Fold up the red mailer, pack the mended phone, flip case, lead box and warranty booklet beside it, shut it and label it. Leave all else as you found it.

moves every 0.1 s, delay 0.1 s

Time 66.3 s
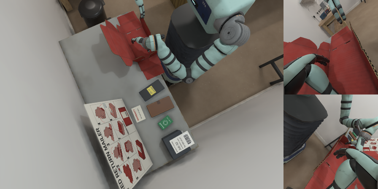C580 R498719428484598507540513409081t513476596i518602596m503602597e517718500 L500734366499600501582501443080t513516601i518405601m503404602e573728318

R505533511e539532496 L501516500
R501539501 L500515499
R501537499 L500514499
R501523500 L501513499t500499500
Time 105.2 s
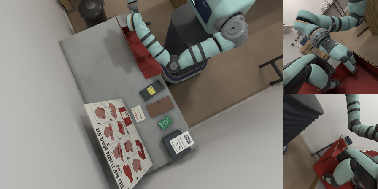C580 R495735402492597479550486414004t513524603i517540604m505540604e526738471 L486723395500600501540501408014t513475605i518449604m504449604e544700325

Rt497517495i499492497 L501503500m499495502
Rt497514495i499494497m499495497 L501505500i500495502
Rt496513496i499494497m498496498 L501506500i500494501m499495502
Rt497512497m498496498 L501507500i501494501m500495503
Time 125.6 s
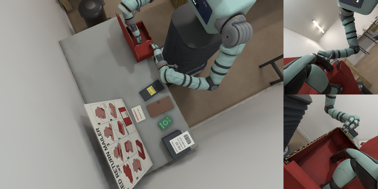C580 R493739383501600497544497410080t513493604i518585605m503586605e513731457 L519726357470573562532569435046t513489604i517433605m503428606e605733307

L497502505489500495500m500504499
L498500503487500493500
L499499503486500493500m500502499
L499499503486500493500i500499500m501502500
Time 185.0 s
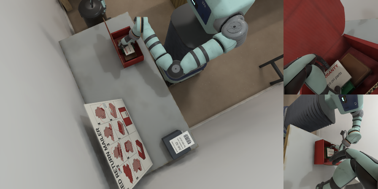C580 R439701407480592465588501453063t513502604i518577605m503577605e484688462 L478730365500600501591499540033t512493595i513431593m505462553e545691314

Lt500496500i501503499
Lt500499500i500501500
Lt500501501i500500501
Lt500502502i500499502
Lt500502503i500497504
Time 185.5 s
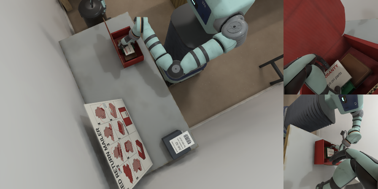C580 R439701407480592465588501453063t513502604i518577605m503577605e484688462 L478730365500600501591499540034t512493595i513431594m505462553e545691314

Lt501506507i500490510m500501504
Lt501508508i500492510m500500505
Lt502507506m500500505
Lt500503502i500498502m500500505
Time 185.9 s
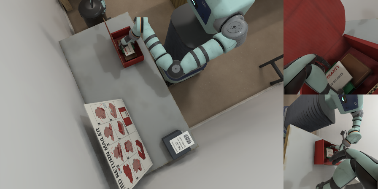C580 R439701407480592465588501453063t513502604i518577605m503577605e484688462 L478730365500600501591499540047t513501603i513420604m505463557e545691314

Lm500501504
Li500498500m500501503
L501497500
L501495500m500500501
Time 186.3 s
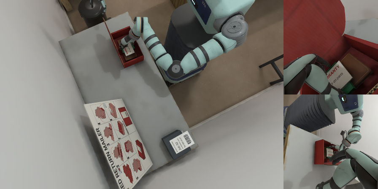C580 R439701407480592465588501453063t513502604i518577605m503577605e484688462 L478730365500600501591499540048t513502604i513419605m505464562e545690314

L502493499t500501500
L502491499499501501500
L503478496499505501500
L504466491498509501500
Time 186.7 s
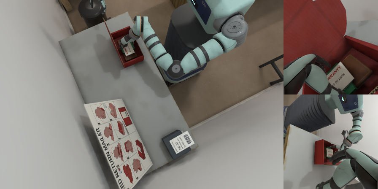C580 R439701407480592465588501453063t513502604i518577605m503577605e484688462 L478727365499600500592500539049t513503604i513418605m505464562e545688313

L506470484497516502500
L507480479496522503500
L508487475495525504500
L509490474495527504500
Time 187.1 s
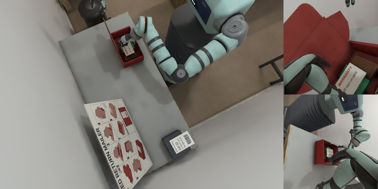C580 R439701407480592465588501453063t513502604i518577605m503577605e484688462 L480716358495600496599505513049t513503604i513418605m505464562e552685302

L509490475495527504500
L509491475495527504500
L509491474495527504500
L509491474495527504500
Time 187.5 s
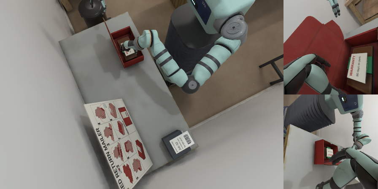C580 R439701407480592465588501453063t513502604i518577605m503577605e484688462 L483712345485598491593512466049t513503604i513418605m505464562e564685290

L508491474495528504500
L508491474495528504500
L509491474495527504500
L508491474494527504500
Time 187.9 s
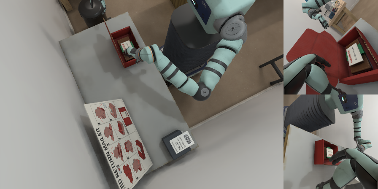C580 R439701407480592465588501453063t513502604i518577605m503577605e484688462 L486708333475596492570513430049t513503604i513418605m505464562e574683283

L508491474494528503500
L508491474494528503500e503503499
L506491475495527504500
L504492476495528504500
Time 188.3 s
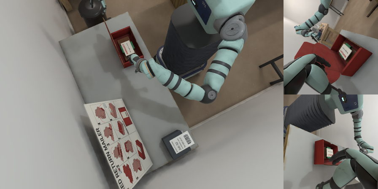C580 R439701407480592465588501453063t513502604i518577605m503577605e484688462 L489704322466594497535510407049t513503604i513418605m505464562e577683282

L500492477494528504500
L495492479494528504500
L491493481493527503500
L491494483493525503500
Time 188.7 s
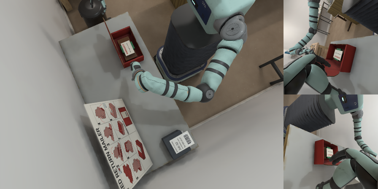C580 R439701407480592465588501453063t513502604i518577605m503577605e484688462 L487702313461592504498504400049t513503604i513418605m505464562e569680285

L495495490496516502500
L499497497
L501499500498501500500
hold
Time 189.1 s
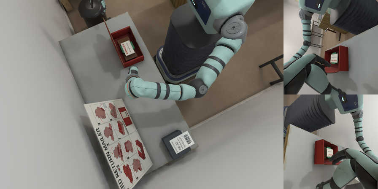C580 R439701407480592465588501453063t513502604i518577605m503577605e484688463 L485700310460591508479500402049t513503604i513418605m505464562e565678288

hold
Li501499500m500500504
Lt500503500i502496500m499499517
Lt500505499i504494499m498481535
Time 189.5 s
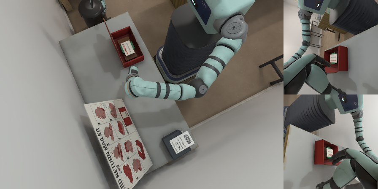C580 R439701407480592465588501453063t513502604i518577605m503577605e484688463 L485701310460591507479499402050t513503604i513418605m505464565e565678288

Lt500506499i504495499m499453537
Lt500505499i503497499m499454524
Lm500466507
Lm500484500
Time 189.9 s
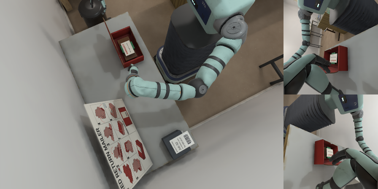C580 R439701407480592465588501453063t513502604i518577605m503577605e484688463 L485701310460591507479499402080t513510603i517414605m503421606e565678288

hold
hold
hold
R508498489 L496498512500501500500t500493501i500502500m500503500
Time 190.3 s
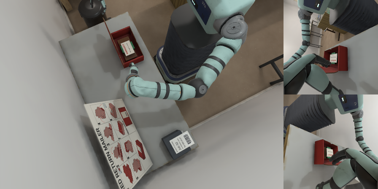C580 R439701407480592465588501453063t513502604i518577605m503577605e484688463 L485701310460591507479499402080t513511603i518413605m503411605e565678288

R515498478 L491498524t500488501i500507500m500508500
R517499474501499500500 L489498528500502499500t500492501i500509500m500512500
R517499474 L489498528t500494500m500505500
R516498475 L490498526500502500500t500497500m500505500
